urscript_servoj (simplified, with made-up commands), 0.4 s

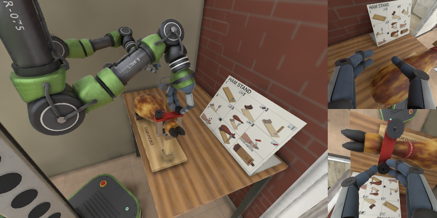R joints 13 -11 124 -40 -107 -105, 361 -349 308, 2 3 -100, 21 98 4, 16, tips 0 -16 144, 12 17 145, -12 17 146. L joints -10 15 80 64 -102 24, 563 -57 316, 35 -74 -58, -91 -42 0, 41, tips 0 30 145, 12 -28 147, -12 -29 146. Torso joints 825. Base. Camera -18 -585 646, 62 50 -61, 63 -78 0
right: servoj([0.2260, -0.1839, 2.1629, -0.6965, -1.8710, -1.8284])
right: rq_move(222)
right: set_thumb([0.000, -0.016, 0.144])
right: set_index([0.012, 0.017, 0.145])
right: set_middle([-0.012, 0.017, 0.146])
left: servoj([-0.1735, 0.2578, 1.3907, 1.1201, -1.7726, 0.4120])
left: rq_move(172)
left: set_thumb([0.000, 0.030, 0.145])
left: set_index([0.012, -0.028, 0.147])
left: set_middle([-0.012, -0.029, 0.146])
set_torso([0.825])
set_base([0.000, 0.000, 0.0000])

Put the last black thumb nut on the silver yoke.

right: servoj([0.2258, -0.1788, 2.1705, -0.7017, -1.8860, -1.8362])
right: rq_move(204)
right: set_thumb([0.000, -0.022, 0.144])
right: set_index([0.012, 0.022, 0.146])
right: set_middle([-0.012, 0.021, 0.146])
left: set_index([0.012, -0.030, 0.147])
set_base([0.000, 0.000, 0.0003])
